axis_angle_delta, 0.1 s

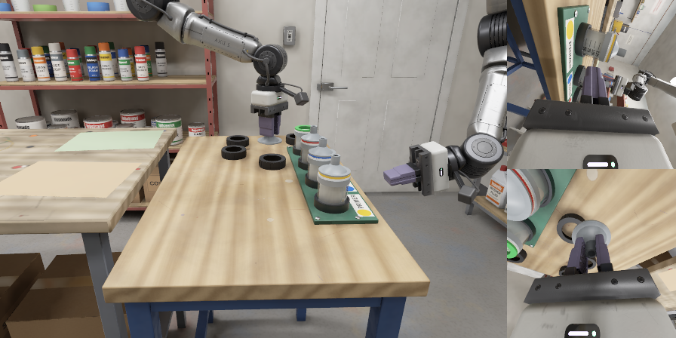R 32 -189 980, 0 0 -100, 80 -61 0, 17. L 237 54 932, 0 -97 -25, 0 -25 97, 0. Base. Camera 870 -251 1210, -93 2 -37, 2 100 0

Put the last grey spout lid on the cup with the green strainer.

right position: -4.0 3.6 1.4; rotation: 0.61 -0.32 0.72 0.1; gripper: 1.1
left position: 0.0 0.0 0.0; gripper: 0.0
base: 0.0 0.0 0.0
